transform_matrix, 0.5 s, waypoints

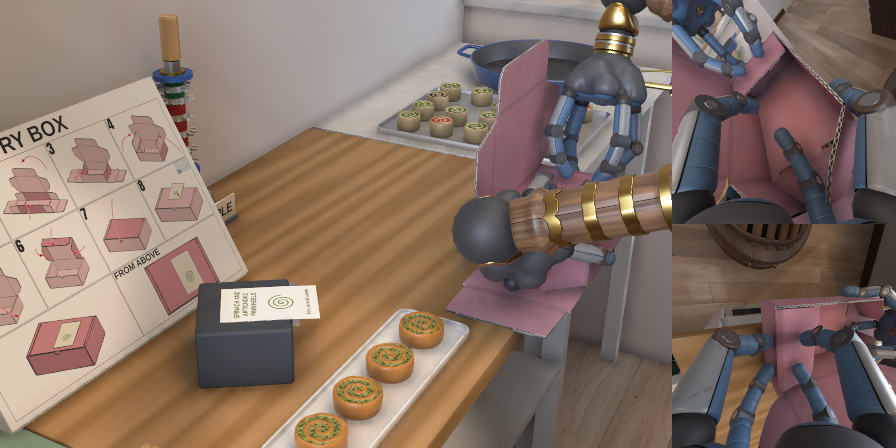R 505 -175 79, 0 41 -91, 71 64 29, 48, tips 0 -35 179, 42 2 181, 0 33 178, -35 0 179. L 514 4 31, 5 -88 -46, -100 -5 0, 150, tips 0 94 181, 59 0 179, 5 -75 179, 6 0 168. Base. Camera 158 1192 647, 45 -78 -43, -87 -50 -1
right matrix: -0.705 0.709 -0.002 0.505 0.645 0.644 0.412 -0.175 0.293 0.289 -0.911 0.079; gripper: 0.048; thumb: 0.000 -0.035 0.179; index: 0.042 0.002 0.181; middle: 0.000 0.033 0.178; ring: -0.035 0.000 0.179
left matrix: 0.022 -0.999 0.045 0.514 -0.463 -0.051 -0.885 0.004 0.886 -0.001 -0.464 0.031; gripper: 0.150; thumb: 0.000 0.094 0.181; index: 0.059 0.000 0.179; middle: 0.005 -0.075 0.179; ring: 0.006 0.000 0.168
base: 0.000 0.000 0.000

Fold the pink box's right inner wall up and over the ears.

right matrix: -0.705 0.709 0.002 0.504 0.648 0.642 0.410 -0.174 0.290 0.290 -0.912 0.053; gripper: 0.051; index: 0.035 0.000 0.179; middle: 0.000 0.036 0.179; ring: -0.034 0.000 0.179
left matrix: 0.018 -0.999 0.039 0.513 -0.436 -0.043 -0.899 0.004 0.900 -0.001 -0.437 0.027; gripper: 0.135; thumb: 0.000 0.091 0.182; index: 0.060 0.000 0.179; middle: 0.007 -0.068 0.178; ring: -0.004 -0.001 0.173
